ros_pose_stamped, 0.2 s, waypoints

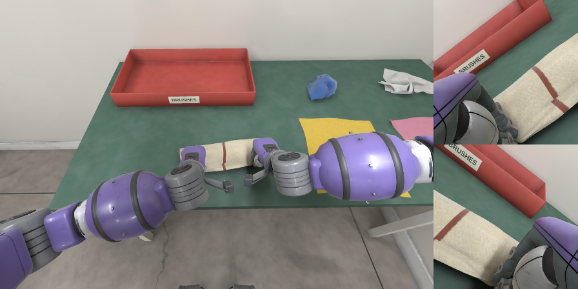R 435 -123 31, 14 1 -99, 99 8 14, 0, tips 15 40 125, 22 51 126, 6 49 125, -12 47 122. L 411 51 30, 14 1 -99, -99 -7 -14, 0, tips 15 -40 126, 22 -53 126, 3 -44 124, -12 -47 122. Base. Head 0 55. Camera 139 0 548, 57 0 -82, 0 -100 0
right_pose: {position: {x: 0.4348, y: -0.1232, z: 0.0314}, orientation: {x: 0.678, y: 0.732, z: 0.052, w: 0.046}}
right_gripper: {position: 0.0000}
right_thumb: {thumb_x: 0.0150, thumb_y: 0.0402, thumb_z: 0.1248}
right_index: {index_x: 0.0218, index_y: 0.0505, index_z: 0.1257}
right_middle: {middle_x: 0.0063, middle_y: 0.0495, middle_z: 0.1250}
right_ring: {ring_x: -0.0125, ring_y: 0.0470, ring_z: 0.1218}
left_pose: {position: {x: 0.4111, y: 0.0507, z: 0.0300}, orientation: {x: -0.730, y: 0.680, z: -0.046, w: 0.052}}
left_gripper: {position: 0.0000}
left_thumb: {thumb_x: 0.0149, thumb_y: -0.0404, thumb_z: 0.1255}
left_index: {index_x: 0.0216, index_y: -0.0528, index_z: 0.1264}
left_middle: {middle_x: 0.0031, middle_y: -0.0442, middle_z: 0.1240}
left_ring: {ring_x: -0.0124, ring_y: -0.0473, ring_z: 0.1220}
base: {forward: 0.0000, left: 0.0000, turn_left: 0.000}
head: {pan: -0.002, tilt: 0.961}

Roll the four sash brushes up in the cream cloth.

right_pose: {position: {x: 0.4316, y: -0.1231, z: 0.0314}, orientation: {x: 0.678, y: 0.732, z: 0.049, w: 0.043}}
right_thumb: {thumb_x: 0.0200, thumb_y: 0.0804, thumb_z: 0.1020}
right_index: {index_x: 0.0181, index_y: 0.0260, index_z: 0.1126}
right_middle: {middle_x: 0.0051, middle_y: 0.0391, middle_z: 0.1192}
right_ring: {ring_x: -0.0125, ring_y: 0.0472, ring_z: 0.1218}
left_pose: {position: {x: 0.4100, y: 0.0506, z: 0.0300}, orientation: {x: -0.730, y: 0.680, z: -0.046, w: 0.046}}
left_thumb: {thumb_x: 0.0207, thumb_y: -0.0827, thumb_z: 0.1019}
left_index: {index_x: 0.0184, index_y: -0.0268, index_z: 0.1137}
left_middle: {middle_x: 0.0057, middle_y: -0.0360, middle_z: 0.1187}
base: {forward: 0.0000, left: 0.0002, turn_left: 0.000}
head: {pan: 0.001, tilt: 0.961}
